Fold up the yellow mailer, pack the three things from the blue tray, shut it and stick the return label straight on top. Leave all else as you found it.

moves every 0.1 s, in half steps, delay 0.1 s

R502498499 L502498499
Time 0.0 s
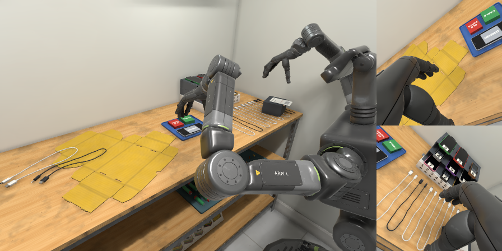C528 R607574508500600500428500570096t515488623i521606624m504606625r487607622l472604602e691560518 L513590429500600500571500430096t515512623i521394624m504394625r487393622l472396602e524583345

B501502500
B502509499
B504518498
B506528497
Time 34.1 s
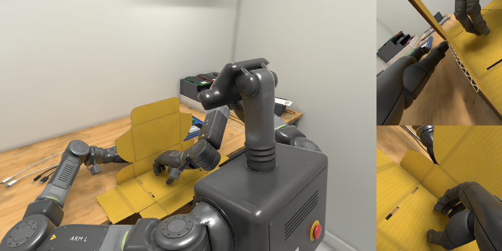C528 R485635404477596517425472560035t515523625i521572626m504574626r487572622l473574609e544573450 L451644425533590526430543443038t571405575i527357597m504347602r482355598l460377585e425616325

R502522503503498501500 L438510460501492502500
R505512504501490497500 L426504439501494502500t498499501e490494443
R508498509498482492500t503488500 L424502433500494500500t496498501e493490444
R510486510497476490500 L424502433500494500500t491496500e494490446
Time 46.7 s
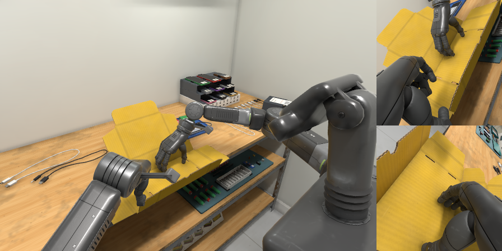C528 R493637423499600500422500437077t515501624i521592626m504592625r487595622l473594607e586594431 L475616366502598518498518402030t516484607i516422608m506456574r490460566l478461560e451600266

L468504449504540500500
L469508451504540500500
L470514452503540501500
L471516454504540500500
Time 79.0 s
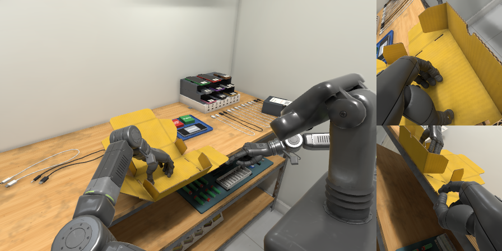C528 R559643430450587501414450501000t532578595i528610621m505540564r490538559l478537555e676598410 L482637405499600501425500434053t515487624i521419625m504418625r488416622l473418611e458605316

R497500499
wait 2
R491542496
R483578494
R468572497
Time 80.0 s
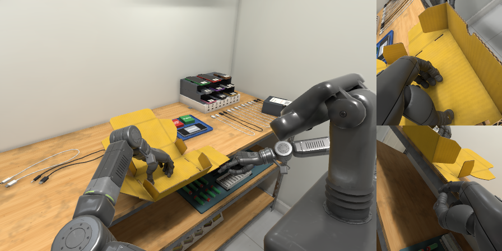C528 R551655431450587501413450501000t532578595i528610621m505540564r490538559l478537555e668602418 L482637405499600501425500434053t515487624i521419625m504418625r488416622l473418611e458605316

R484458509500496500500
R494444506500496496500
R492434502499496491500i501502499e498476504
R485432495498496489500i501504498e489476509
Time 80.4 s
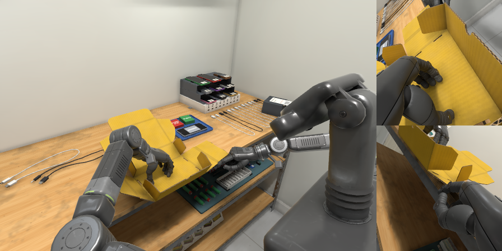C528 R547649432450587500413450499000t532578595i528607623m505540564r490537559l478537555e665601420 L482637405499600501425500434053t516487624i520419625m504418625r488416622l473418611e458605316

R476434486498494489500i501505498e483476514
R469442479500494488500i500505498
R462448474501496490500i499505498
R459462468501496490500
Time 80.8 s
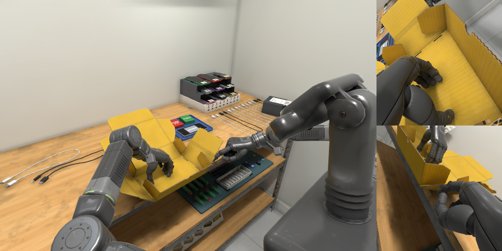C528 R544639430456590498410456497000t532578595i530608622m505540564r490538559l478537555e662596422 L482637405499600501425500434053t516487624i520419625m504418625r488416622l473418611e458605316

R461474469499496491500i500504499
R472484479500496493500
R487492489i501505499
hold
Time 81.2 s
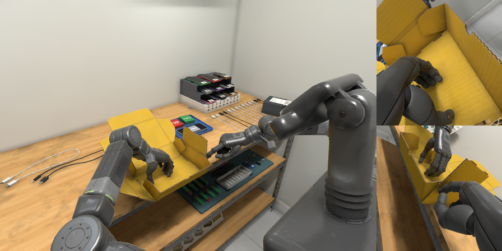C528 R537632425462593497408462494000t532578595i528609622m505540564r490538559l478537555e655593426 L481637405499600501425500434053t516487624i520419625m504418625r488416622l473418611e458605316

Ri501505498
Ri502502498
R508504507
R530510520i502504498
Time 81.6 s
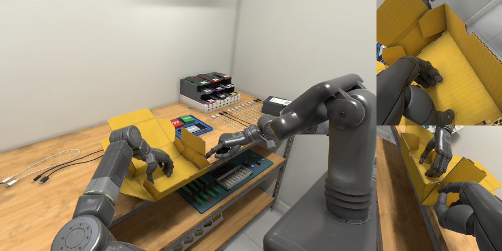C528 R537632425463593497408463493000t532578595i528610622m505540564r490538559l478537555e654593427 L482637405499600501425500434053t516487624i520419625m504418625r488416622l473418611e458605316

R547522529i502503499
R552530526
R558520504i501500500
R567490473i500498500
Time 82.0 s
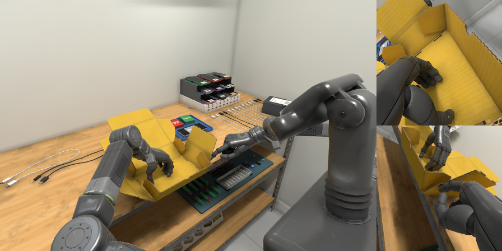C528 R544635429462593497408462493000t532578595i530613620m505540564r490538559l478537555e661595423 L482637405499600501425500434053t516487624i520419625m504418625r488416622l473418611e458605316

R551454452502494496500i499497501
R504428451503482489500
R458412464504474484500
R434406473505470481500e404452565
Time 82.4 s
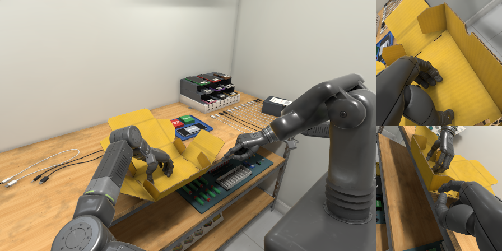C528 R553629423464593497407464489000t532578595i529611621m505540564r490538559l478537555e668596417 L482637405499600501425500433053t516487624i520419625m503418625r488416622l473418611e458605316

R426410483507470480500e388442562
R420416493508470482500e380434553
R412426507508470482500
R407438523508470482500
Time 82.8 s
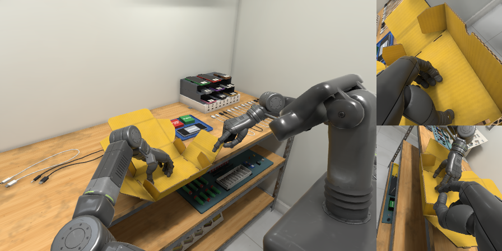C528 R540612419478597495408477469000t532578595i529610621m505540564r490538559l478537555e648586429 L482637405499600501425500434053t516487624i520419625m504418625r488416622l473418611e458605316

R404454537508470482500
R401470553508470482500
R405486564506470483500e348476500
R411498570506470483500e347482487
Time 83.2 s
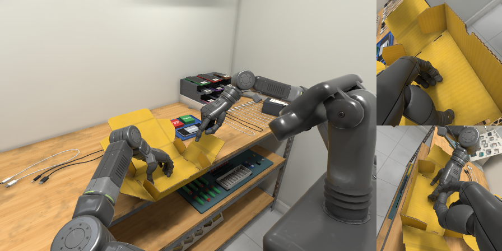C528 R523603426490599497414490450000t532578595i529610621m505540564r490538559l478537555e621577434 L482637405499600501425500434053t516487624i520419625m504418625r488416622l473418611e458605316

R428504560506476487500e371486480
R460506535e423494487
R487500514503496498500e474500494
hold
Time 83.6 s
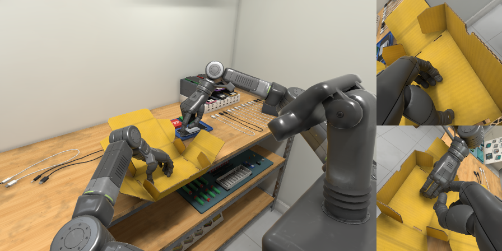C528 R510604436500600499423499437000t532578595i529610621m505540564r490538559l478537555e597575431 L481637405499600501425500434053t516487624i520419625m504418625r488416622l473418611e458605316

hold
hold
Rt500495506i499499501m500499503
Rt498476522i496498502m500499520r500495509l501498504
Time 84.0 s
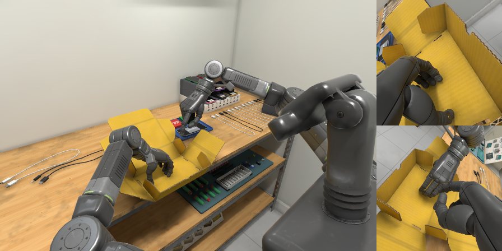C528 R510603437500600500423500437000t532578595i529610621m505540564r490538559l478537555e597575431 L481637405499600501425500434053t516487624i520419625m504418625r488416622l473418611e458605316

Rt490439532i494496503m499523551r499504539l502497522
Rt487425523i494496502m499554555r497537561l498517547
Rt485436506m499564536r498572549l493556546
Rt490463496m499545511l492564525
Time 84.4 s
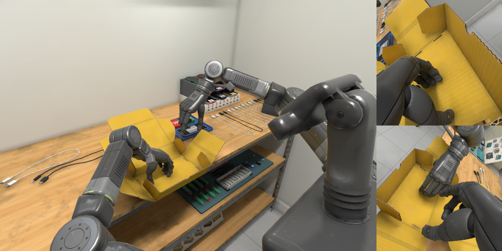C528 R510603437500600500423500437062t522513628i522606624m504574622r489554613l477541593e597575431 L481637405499600501425500434053t516487624i520419625m504418625r488416622l473418611e458605316

Rt495484496i499500500m500521500l497549499
Rr500512498l500518494
Rl500508496
R497502499t500504501i500490501m500495500r500496499l500496502
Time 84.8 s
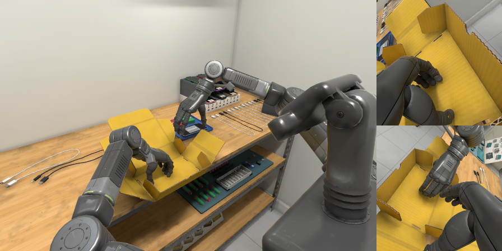C528 R510603437500600500423500437096t515488623i521606624m504606625r488606622l473600605e597575431 L481637405499600501425500434053t516487624i520419625m504418625r488416622l473418611e458605316

R494508501t500509501r500495500l500495502
R492512502i500492501m500495500r500495500l500496502
R490514503t500506500i500493500m500495500r500495500l500498501
R490512503t500505500i500494500m500495500l500496502
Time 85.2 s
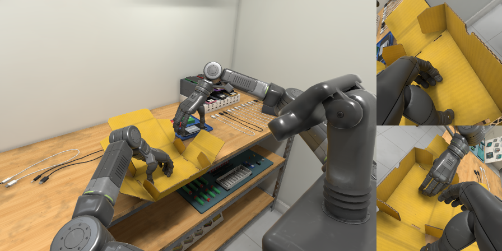C528 R509605437500600500423500437087t515496624i521596625m504601625r488601622l472596607e596576431 L481637405499600501425500434053t516487624i520419625m504418625r488416622l473418611e458605316

R489514504t500506500i500495500m500495500r500495500l500497501
R490514503t500506500i500494500m500495500r500495500l500496502
R489514502500498500500t500506500i500494500m500495500r500495500l500495501
R490512503t500506500i500494500m500495500r500495500l500495501
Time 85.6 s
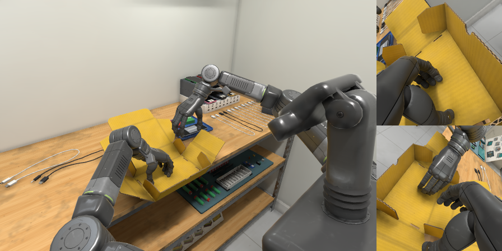C528 R507607438500600500423500437074t515503624i521589625m504595625r488595622l473591609e594577431 L481637405499600501425500434053t516487624i520419625m504418625r488416622l473418611e458605316

R490512503t500505500i500494500m500495500r500495500l500495500
R490512503t500505500i500495500m500495500r500495500l500495500
R490514503t500505500i500495500m500495500r500495500l500496500
R489514504t500505500i500495500m500495500r500495500l500495500
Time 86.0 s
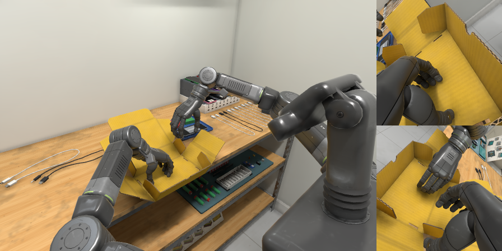C528 R505610439500600500423500436059t515510624i521580625m504588625r488588622l472583609e592578431 L481637405499600501425500434053t516487624i520419625m504418625r488416622l473418611e458605316

R489514504502498499500t500504500i500495500m500495500r500495500l500495500
R489512502t500504500i500495500m500495500r500495500l500496500
R490512503t500504500i500495500m500495500r500495500l500495500
R492516502t500504500i500496500m500495500r500495500l500495500
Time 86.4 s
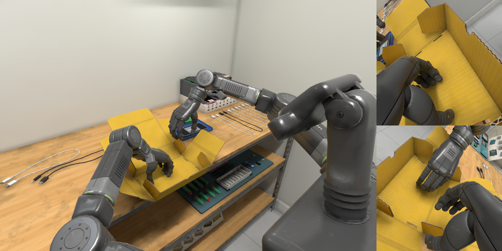C528 R504612439500600500424500435049t515514624i521575625m504582625r488582622l472578609e590580431 L481637405499600501425500434053t516487624i520419625m504418625r488416622l473418611e458605316

R496524500t500504500i500496500m500495500r500495500l500495500
R499530498t500504500i500496500m500495500r500495500l500495500
R500534500t500504500i500496500m500495500r500495500l500495500e506512503
R500534500t500504500i500496500m500495500r500495500l500495500e505510504
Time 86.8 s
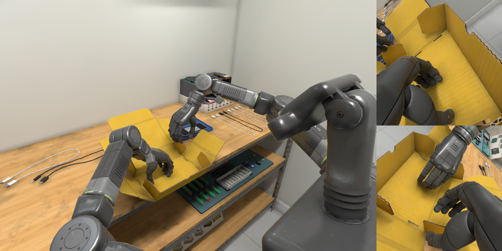C528 R503618440500600500424500435037t515520624i521569625m504575625r488575622l472571609e589582431 L481637405499600501425500434053t516487624i520419625m504418625r488416622l473418611e458605316

R500534500t500504500i500496500m500495500r500495500l500495500
R500534500t500504500i500496500m499495500r500495500l500495500
R500532500t500504500i500496500m499495500r500495500l500494500
R500526500t500504500i500496500m500495500r500495500l500494500
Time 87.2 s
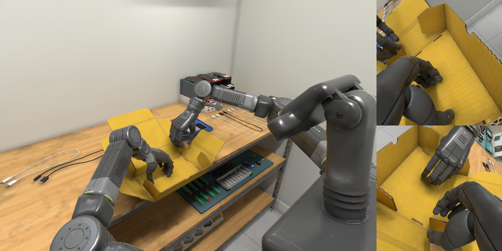C528 R503624440500600500424501435027t515524624i521564625m504569625r488569622l472565609e590584432 L481637405499600501425500434053t516487624i520419625m504418625r488416622l473418611e458605316

R499514498t500504500i500496500m500495500r500495500l501494500
R496504498t500504500i500495500m500495500r500495500l501494500
Rt500505500i500495500m500495500r500495500l500494500
R496498498t499505500i500495500m500495500r500495500l500495500
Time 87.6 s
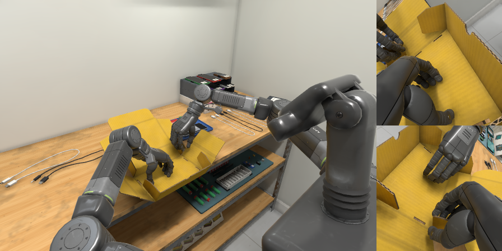C528 R502627440500600500424500435016t516529624i521558625m504562625r488562622l473557609e590586432 L481637405499600501425500434053t516487624i520419625m504418625r488416622l473418611e458605316

R498498497t499505500i500495500m500495500r500495500
R498500497t500505500i500495500m500495500r500495500
R496500498t500505500i500495500m500495500r500495500
R496500498t500505500i500497500m500495500r500495500
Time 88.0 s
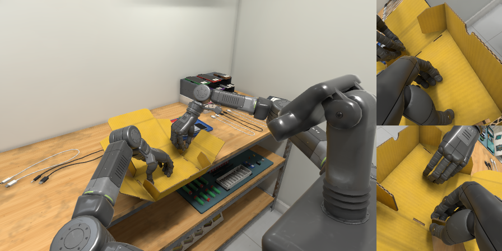C528 R502627439500600501424501435004t515535624i521553626m504556625r488556622l472553609e590586432 L481637405499600501425500434053t516487624i520419625m504418625r488416622l473418611e458605316

Rt500502500m500497500r500495500l500499500
R498500497t502517494i499490496m500497498r500494500l500496500
R496500498t504533483i498481490m501493495
R496500498t507543473i498475486m501490494r501493497
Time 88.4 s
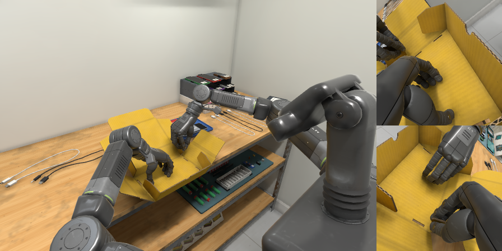C528 R501627439500600501424500435000t515537625i521551626m504552625r488551622l472552610e589586432 L481637405499600501425500434053t516487624i520419625m504418625r488416622l473418611e458605316

R496500498t506542473r501492496l501497499
Rt506542474i497473485m501490495l502496498
Ri497472485
R500498500m500490495r502492496
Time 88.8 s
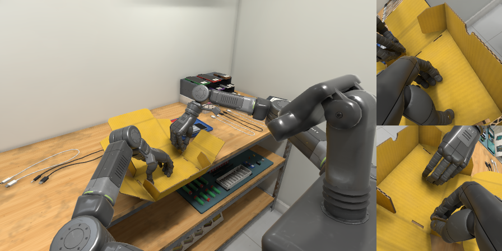C528 R501627439500600501424501435000t516540624i521551626m506551624r487550622l472550609e589586432 L481637405499600501425500434053t516487624i520419625m504418625r488416622l473418611e458605316

hold
hold
R503502494505502504500
R508506486507502508500
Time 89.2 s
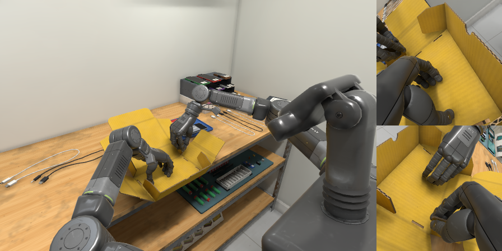C528 R501627438500600501424501435000t516539624i521551626m504551624r487550622l472550609e589586432 L481637405499600501425500434053t516487624i520419625m504418625r488416622l473418611e458605316

R511510482509502508500
R511512482509502508500
R511514482509502508500
R511518482509500508500
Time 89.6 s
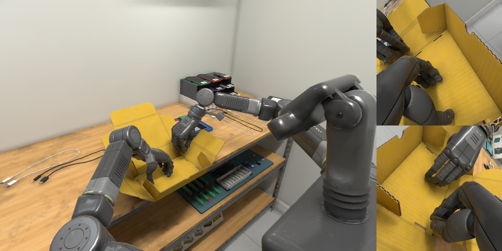C528 R502629436494600508424501435000t516539624i521551626m504550624r488549621l473549609e595587433 L481637405499600501425500434053t516487624i520418625m504418625r488416622l473418611e458605316

R510520481508500507500m501492496r501494497l500499500e531500505
R510522481507500508500
R509522483507502508500
R507524484507500508500
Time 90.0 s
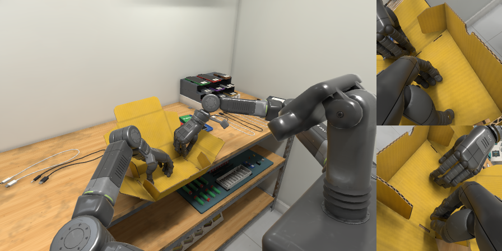C528 R503631434488598515424500435000t516540624i521552626m505550624r488548621l473548609e601586435 L481637405499600501425500434053t516487624i520419625m504418625r488416622l473418611e458605316

R505526485508500507500i497471483m499492496
R503528485508500507500
R502528487508500507500
R503528489506500506500t504540475i497469482r501497498
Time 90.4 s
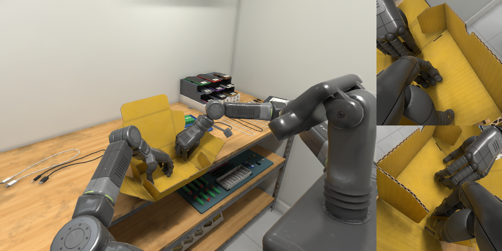C528 R504634432482596522424500436000t516541623i521553626m504550624r488547620l473548609e605587435 L481637405499600501425500434053t516487624i520419625m504418625r488416622l473418611e458605316

R502534492
R501540495500498500500
R500536496i497470484m501494497r500499500
Rt505540474i497471485m501491495
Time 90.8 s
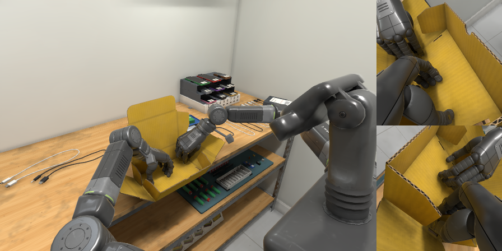C528 R504637431478594525423499436000t517541623i521553626m503549623r488546620l473548609e608589436 L481637405499600501425500434053t516487624i520419625m504418625r488416622l473418611e458605316

hold
Rr500498499
hold
L500522496
L501500497
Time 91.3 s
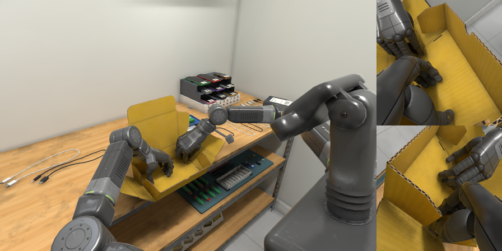C528 R504637431478594525423499436000t517540623i521552626m502549623r488546620l473548609e608589436 L482637405499600501425500433053t515487624i520419625m503418625r488416622l473418611e458605316

L501474495494496501500
L500446488500482496500t500502500i501498500l499496498
L493422481504470491500t500502500m500499500r500499500e482466462
L487420470505464488500t500502500l499495498e478466446
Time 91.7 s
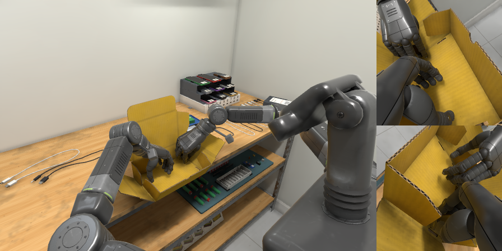C528 R504637431478594524424499436000t517540623i521552626m502548623r488546620l473548609e608589436 L482631403500600499430500428057t515489624i521417625m504417626r488416622l473418611e457603315

L481426463506464487500i500499500
L474436455506466487500
L466442448506466487500
L461452444506466487500
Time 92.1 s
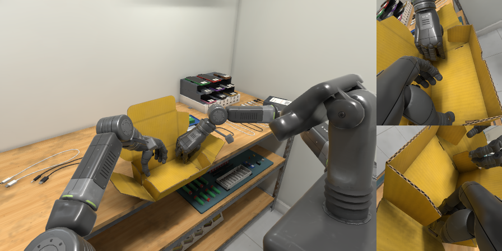C528 R504637431478594525424499436000t517540623i521552626m502548623r488546620l473548609e608589436 L478617396508600505449508414059t515490624i521416625m504416626r488415622l473417611e453598304

L458460439506464487500
L456468435505464485500
L453474435505464485500e493496405
L453480435506464487500
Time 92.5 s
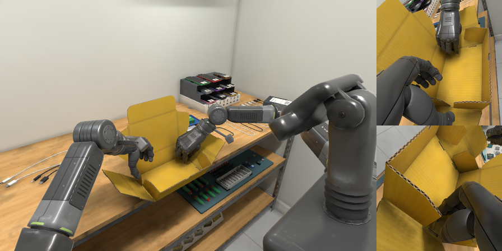C528 R504637431478594525423499436000t517540623i521552626m502548623r488546620l473548609e608589436 L471610385515598512472516405059t515490624i521416625m504416626r488415622l473417611e450597288

L453484435506466487500
L453488435506466487500
L443494434505472488500
L431502432
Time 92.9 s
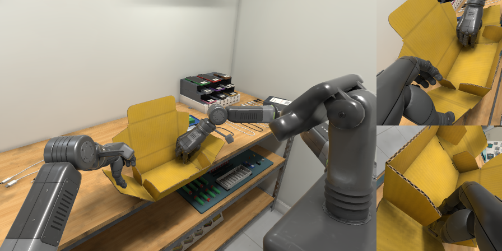C528 R504637431478594525423499436000t517540623i521552626m502548623r488546620l473548609e608589436 L462607372520596520496522402059t515490624i521416625m504416625r488415622l473417611e450597270

L424522436
L428546442
L448572463
L475590489e509516472
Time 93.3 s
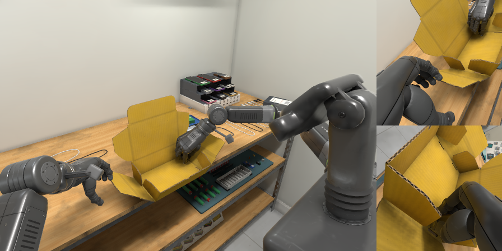C528 R504637431478594525423499436000t517540623i521552626m502548623r488546620l473548609e608589436 L448612360521595522500522403059t515490624i521416625m504416625r488415622l473417611e453599258

Re493506500 L499580505
L505546509
hold
hold
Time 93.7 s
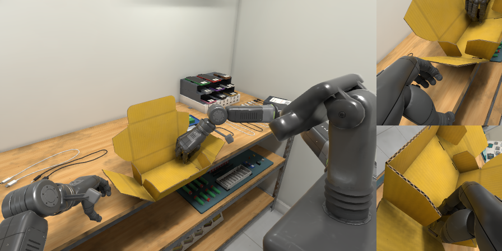C528 R504637431478594525423499436000t517540623i521552626m502548623r488546620l473548609e608588436 L447624360521595522500522402059t515490624i521416625m504416625r488415622l473417611e454602254

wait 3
L498500504
L497502506
hold
L499502505
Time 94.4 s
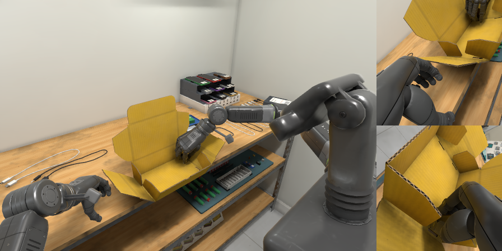C528 R504637431478594525423499436000t517540623i521552626m502548623r488546620l473548609e608588436 L447624361520595522500522402059t515490624i521416625m504416625r488415622l473417611e454602254

hold
hold
hold
L530500524500494500500
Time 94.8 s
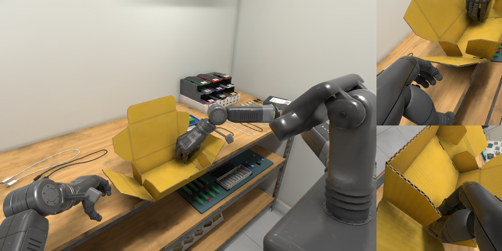C528 R504637431478594525423499436000t517540623i521552626m502548623r488546620l473548609e608588436 L447624361520595522500522402059t515490624i521416625m504416625r488415622l473417611e454602255

L556498544500490500500t500501500i500499500m500499500r500499500l499495499
L564494546506482499500
L545488530513476499500t500502500i500498500m500498500r500498500
L535484517518470499500i500498500r500499500l500497499
